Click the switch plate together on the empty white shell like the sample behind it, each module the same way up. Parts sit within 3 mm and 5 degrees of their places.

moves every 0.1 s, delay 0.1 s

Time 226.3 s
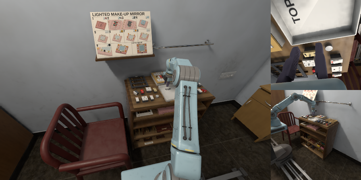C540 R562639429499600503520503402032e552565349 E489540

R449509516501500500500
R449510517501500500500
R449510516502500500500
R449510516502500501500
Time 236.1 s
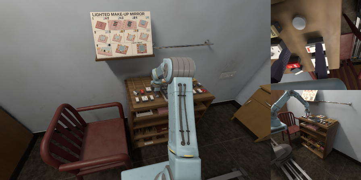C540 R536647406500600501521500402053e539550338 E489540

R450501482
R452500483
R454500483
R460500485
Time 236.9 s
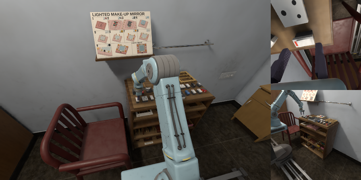C540 R505647395500600500521500402053e524547333 E489540

hold
R500507502
R500515504499500500500
R500517504
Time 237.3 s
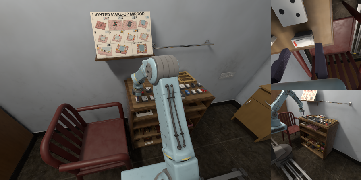C540 R506651396500600499521499402053e524548334 E489540

R500515502
R500508500
R500503500
hold
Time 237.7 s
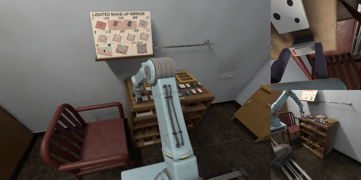C540 R505654396500600499521499402053e523551337 E489540

R500500501500500500482
hold
R500500500
hold
hold
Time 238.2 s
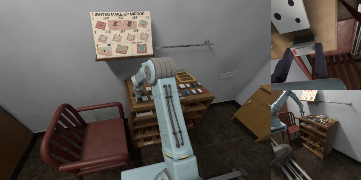C540 R505654396500600499521499402044e523551337 E489540

hold
hold
hold
R501494501
R504486502
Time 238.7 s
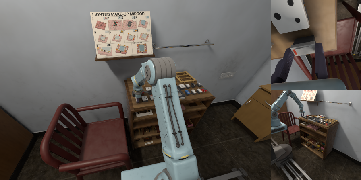C540 R505654396500600499521499402044e523550336 E489540

R513476507e506492493
R523470514e511492494
R534477522
R542489527
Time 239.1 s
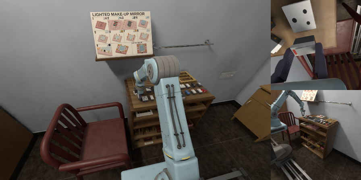C540 R513643401500600500521500402044e528548335 E489540

R547496530
R547497529
R547498529501500500500
R547499529
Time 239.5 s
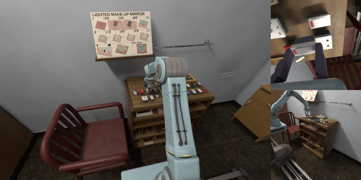C540 R533641413500600499521499402044e539554342 E489540

R546498529
R546498529
R543499527
R539499525
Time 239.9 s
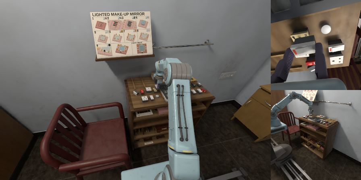C540 R555641427500600500520500402044e549565350 E489540

R528499518
R518499511
R508499505
hold
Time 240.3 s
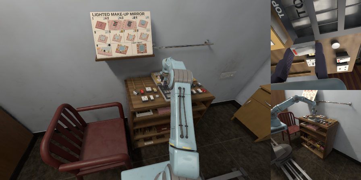C540 R564640433500600500521500402044e553573354 E489540

hold
hold
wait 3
R499500500
hold
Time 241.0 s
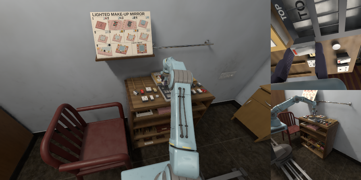C540 R564640433500600500520500402044e553572354 E489540

hold
hold
R501508501
R502515502
R501519502
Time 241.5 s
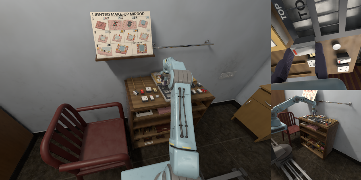C540 R564643433500600500520500402044e554574354 E489540

R500517501500500501500
R500510500
hold
hold
